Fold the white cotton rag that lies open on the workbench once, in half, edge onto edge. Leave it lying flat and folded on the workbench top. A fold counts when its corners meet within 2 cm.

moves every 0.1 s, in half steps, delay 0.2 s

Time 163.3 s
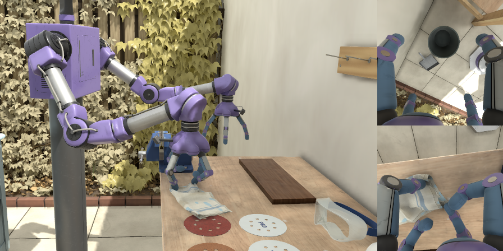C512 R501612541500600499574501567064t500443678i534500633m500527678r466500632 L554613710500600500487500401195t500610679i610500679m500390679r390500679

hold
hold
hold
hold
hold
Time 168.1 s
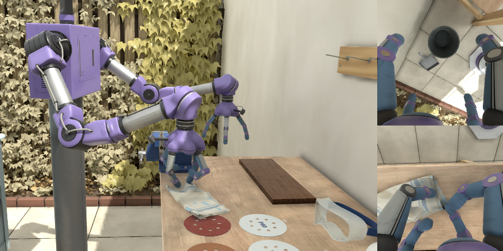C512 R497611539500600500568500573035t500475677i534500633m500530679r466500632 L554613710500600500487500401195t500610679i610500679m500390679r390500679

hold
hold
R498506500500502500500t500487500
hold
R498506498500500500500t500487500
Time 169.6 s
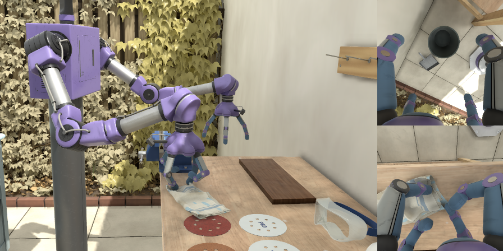C512 R497612539502600501568498573051t500458676i534500633m500528678r466500632 L554613710500600500487500401195t500610679i610500679m500390679r390500679

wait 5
Rt500484502
hold
hold
hold
hold
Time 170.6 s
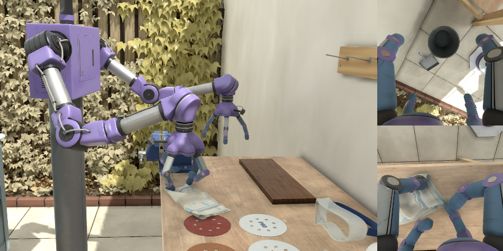C512 R497612539501600501568499573064t500444677i534500633m500528678r466500632 L554613710500600500487500401195t500610679i610500679m500390679r390500679

Rt500493502
Rt500492502
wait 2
R498504500
R498494502
R498482500
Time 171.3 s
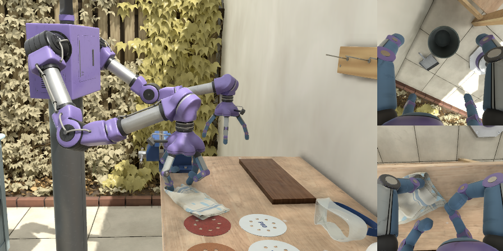C512 R497612539501600500568499573068t500441678i534500633m500528678r466500632 L554613710500600500487500401195t500610679i610500679m500390679r390500679

R501468496502502500500
R505460495500504500500
R507456491496508497500
R510454489495510493500
R508460489495508493500
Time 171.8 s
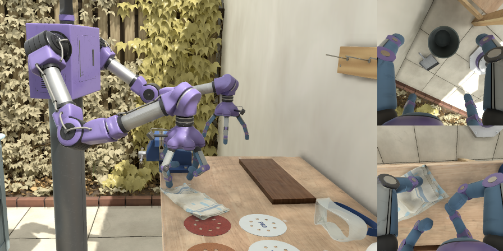C512 R498605538501600500570499572074t500435679i534500633m500530679r466500632 L554613710500600500487500401195t500610679i610500679m500390679r390500679

R505472493497506495500
R503486496
hold
hold
hold
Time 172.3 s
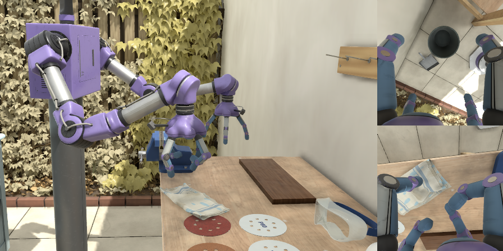C512 R499597536505600497574498568074t500435679i534500633m500530679r466500632 L554613710500600500487500401195t500610679i610500679m500390679r390500679

Rt500480500m500507499
Rm500514504
Rm500516504
Rm500516504
Rm500513501
Rm500513501
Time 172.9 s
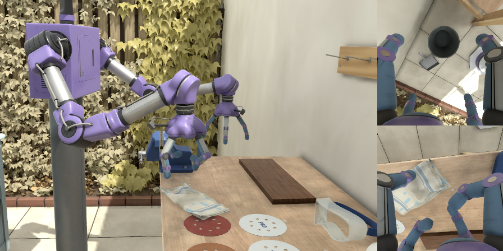C512 R499597536505600497574498568108t500416679i534500633m500544682r466500632 L554613710500600500487500401195t500610679i610500679m500390679r390500679

Rm500513500
Rm500513500
Rm500512499
Rm500512499
Rm500512499
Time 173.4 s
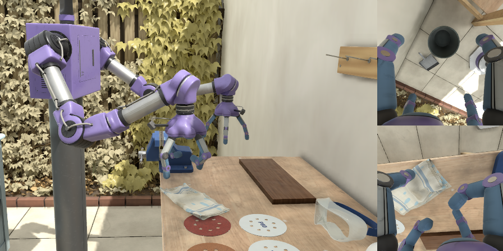C512 R499597537505600497574498568128t500416679i534500633m500563683r466500632 L554613710500600500487500401195t500610679i610500679m500390679r390500679

Rm500513498
Rm500512498
R503500496502508500500m500512497
R506502491502524502500m500510498
R511504483503544505500
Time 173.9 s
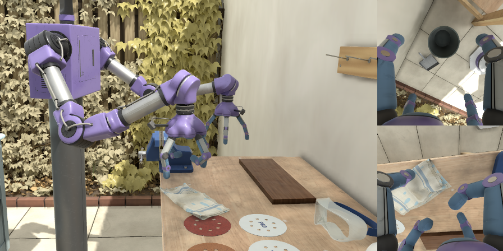C512 R499598536505600497574498567146t500416679i534500633m500582681r466500632 L554613710500600500487500401195t500610679i610500679m500390679r390500679

R516506478505562505500m500503499
R519506471504574503500
R519506469504580503500
R519506471502582502500
R519506471500582502500
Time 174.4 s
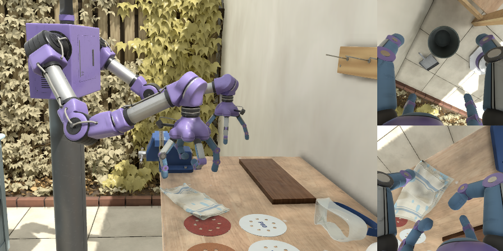C512 R503599531501600500597499523154t500416679i534500633m500590679r466500632 L554613710500600500487500401195t500610679i610500679m500390679r390500679

R519508471498582500500
R519506469498582500500
R517506470500580500500
R518506473500576498500
R516506476498564498500
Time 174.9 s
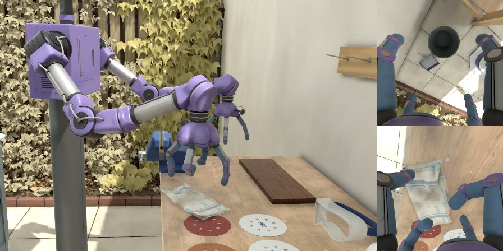C512 R508601523499600500587501450154t500416679i534500633m500590679r466500632 L554613710500600500487500401195t500610679i610500679m500390679r390500679

R511504483498548500500
R506502491498528500500
R503500496498512498500
hold
hold
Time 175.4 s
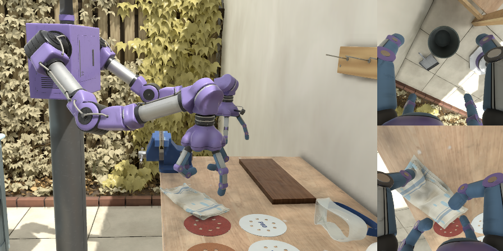C512 R511602519500600500556500417154t500416679i534500633m500590679r466500632 L554613710500600500487500401195t500610679i610500679m500390679r390500679

Rt500491500m500505501
hold
Rm500505500
Rm500506500
Rm500506500
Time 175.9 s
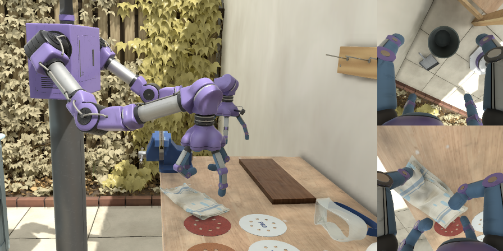C512 R511602519500600500556500417167t500408679i534500633m500595679r466500632 L554613710500600500487500401195t500610679i610500679m500390679r390500679

Rm500506500
Rm500505500
hold
Rm500502500
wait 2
R501512504500502500500
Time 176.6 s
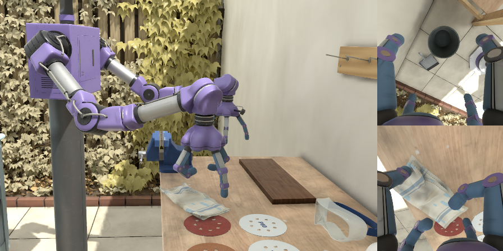C512 R511602519500600500556500417178t500407679i534500633m500605679r466500632 L554613710500600500487500401195t500610679i610500679m500390679r390500679

R503526509500504500500
R502532511500506500500
R505526509500506500500
R503514507
R500506502
hold
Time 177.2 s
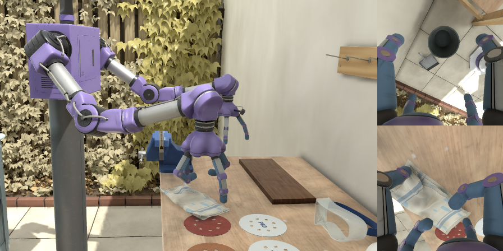C512 R512608521500600500553500415178t500407679i534500633m500605679r466500632 L554613710500600500487500401195t500610679i610500679m500390679r390500679

hold
hold
R498506498500502500500
R496514497
R496516497502502500500
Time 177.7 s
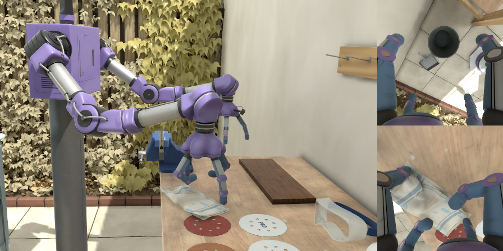C512 R512608521500600500552500415178t500407679i534500633m500605679r466500632 L554613710500600500487500401195t500610679i610500679m500390679r390500679

R496514497
R496512497
R496512497
hold
R498504500
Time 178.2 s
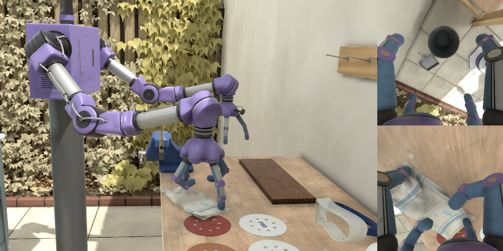C512 R511612520500600501552500414178t500407679i534500633m500605679r466500632 L554613710500600500487500401195t500610679i610500679m500390679r390500679

hold
R498504500500500502500
hold
hold
Rt500493500
hold
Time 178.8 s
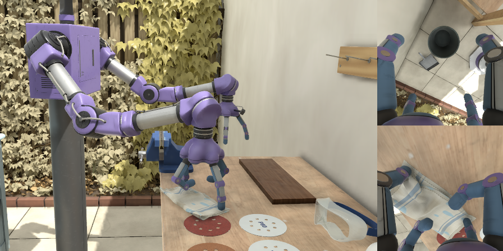C512 R511612520500600500552500414179t500407679i534500633m501605679r466500632 L554613710500600500487500401195t500610679i610500679m500390679r390500679

Rt500493500
Rt500495500
hold
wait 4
R507504505500500500500
R516504513
